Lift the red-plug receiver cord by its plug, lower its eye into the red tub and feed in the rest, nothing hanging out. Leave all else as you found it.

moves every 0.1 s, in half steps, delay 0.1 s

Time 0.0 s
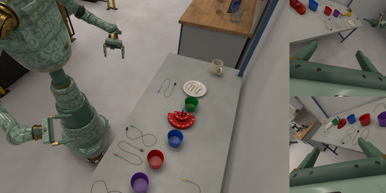C549 R407693374588531535524535409110e309652402 L445693512510540409409466476110e378654595

hold
B501500500
B504501500
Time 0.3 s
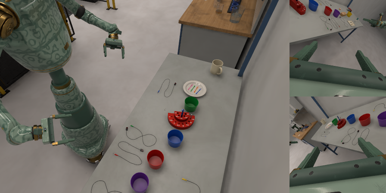C549 R407693374588531535524535409110e309652402 L445693512510540409409466476110e378654595

B509502500
B514504500
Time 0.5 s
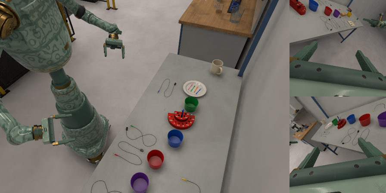C549 R407693374589531535524535409110e310652402 L446693512510540409409467476110e379654595

B518505500
B522506499
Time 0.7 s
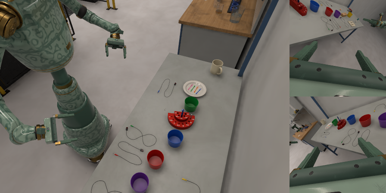C549 R411693375589531535524535409110e313652403 L449693512510540409409467476110e382654596

B526506499
B529507500
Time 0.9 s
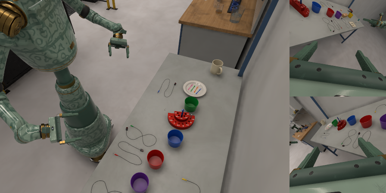C549 R416693375589531535523535409110e317652403 L454693513509540409409467476110e386654597

B532508500
B534509499
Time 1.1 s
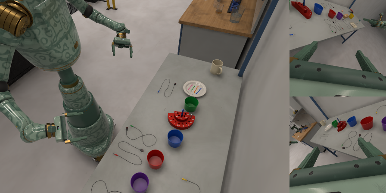C549 R422693376589531535523535409110e323652404 L461693514510540409409467476110e392654598

B536509499
B537509500
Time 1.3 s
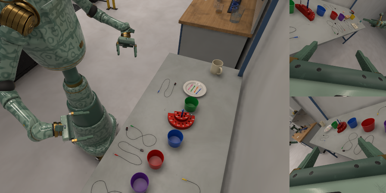C549 R430693378589531535523535409110e331652406 L468693515509540409409466476110e400654599

B537510500
B536509499
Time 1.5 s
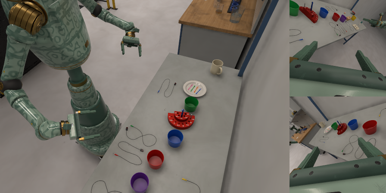C549 R438693379589531535523535409110e339652407 L476693517509540409409466476110e408654600

B536509499
B534509500
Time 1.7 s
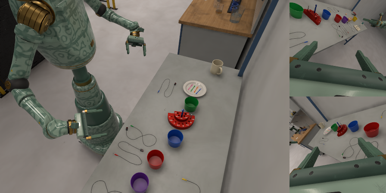C549 R445693380589531535523535409110e346652408 L484693518509540409409466476110e416654602

B532508500
B530507499
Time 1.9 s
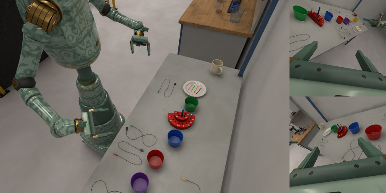C549 R453693382589531535523535409110e354652410 L492693519509540409409466476110e423654603

B527507499
B523506500
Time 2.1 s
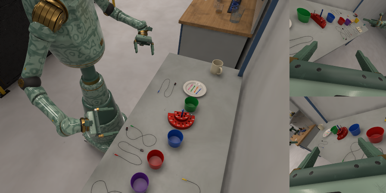C549 R459693382589531534523535409110e360652411 L498693520509540409409466476110e430654604

B519505500
B515504500
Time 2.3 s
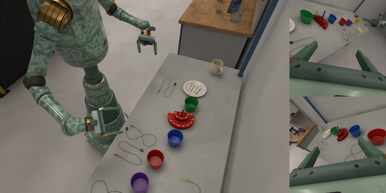C549 R463693383589531534523535409110e365652412 L503694521509540409409466476110e435654605

B511503500
hold
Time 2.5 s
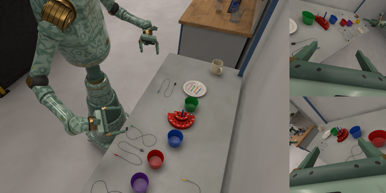C549 R466693384589531534523535409110e368652412 L506693522509540409409466476110e438654605

hold
hold
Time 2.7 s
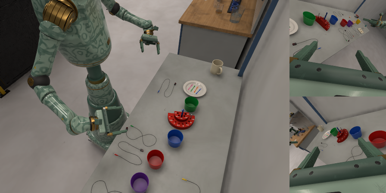C549 R467693384589531534523535409110e370652413 L507694522509540409409466476110e440654606

hold
R500506500e497502494 L500508500e504504504
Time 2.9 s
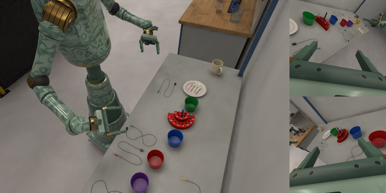C549 R467693384589531534523535409110e370652413 L506693522509540409409467476110e440654606

R503520500e494508487 L503520500e508512509
R500534500e492520485 L501532501e509524510
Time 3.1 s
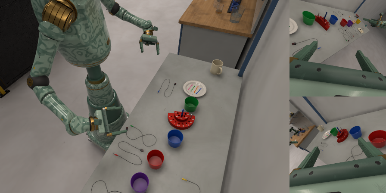C549 R467694384589531534523535409110e370652412 L506695521509540409409466476110e440654606

R497544500e494530487 L499544501e508532509
R497554500e499536487 L497554500e507540505
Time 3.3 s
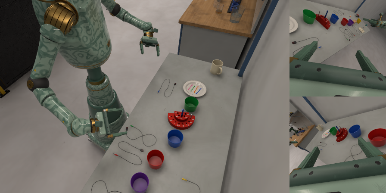C549 R467699384589531534523535409110e369654411 L506699522509540409409466476110e441657607

R500552500e499538490 L500552500e505540503
R501546501e499538493 L501546501e505540503
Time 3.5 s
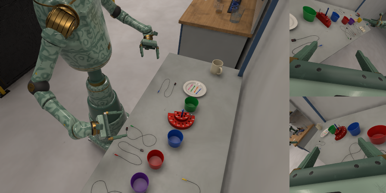C549 R467705384589531534523535409110e369658409 L506705521509540409409466476110e442661607

R500540500e497536494 L501540501e505538506
R499544501e499538493 L500544500e504540504
